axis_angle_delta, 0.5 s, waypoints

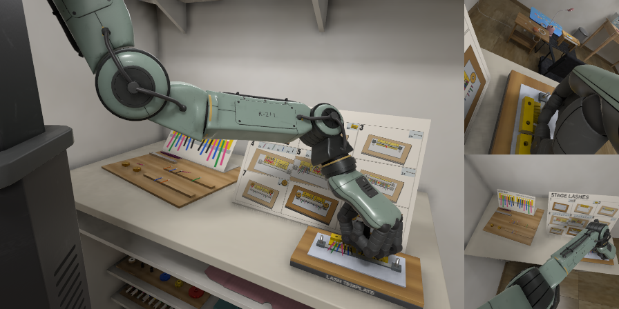R 95 -559 32, 1 2 -100, -80 -60 -1, 0, tips 22 47 129, 25 64 130, 8 53 80, -13 50 72. Base. Camera -353 -259 384, 94 -8 -32, -8 -100 3

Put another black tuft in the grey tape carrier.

position: 0.0 0.1 -0.2; rotation: -0.98 -0.20 0.04 0.1; thumb: 0.0 0.1 -0.1; index: 0.0 0.0 0.0; middle: 0.0 0.0 0.0; ring: 0.0 -0.1 0.1
base: 0.0 0.0 0.0
